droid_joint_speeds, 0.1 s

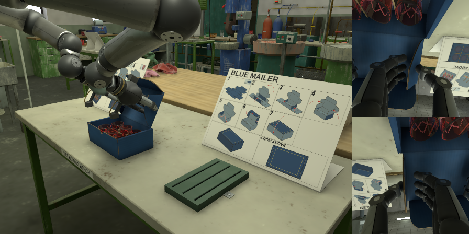R joints 76 37 -112 122 -29 -75 45, 548 -91 933, 81 6 -59, -6 100 2, 20, tips 0 -21 146, 23 16 146, 0 16 147, -23 16 146. L joints 73 31 -104 119 -51 -76 62, 548 68 934, 80 -6 -60, 5 100 -3, 19, tips 0 20 145, 23 -16 147, 0 -16 147, -23 -16 146. Torso joints 794. Base. Camera -26 -822 1220, 65 68 -33, 72 -69 -1

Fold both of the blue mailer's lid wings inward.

[0.00, 0.00, 0.00, 0.00, 0.00, 0.00, 0.00, 0.88, 0.000, 0.000, 0.000, 0.000, 0.000, 0.000, 0.000, 0.000, 0.000, 0.000, 0.000, 0.000, 0.00, 0.00, 0.00, 0.00, 0.00, 0.00, 0.00, 0.86, 0.000, 0.000, 0.000, 0.000, 0.000, 0.000, 0.000, 0.000, 0.000, 0.000, 0.000, 0.000, 0.000, 0.000, 0.000, 0.00]
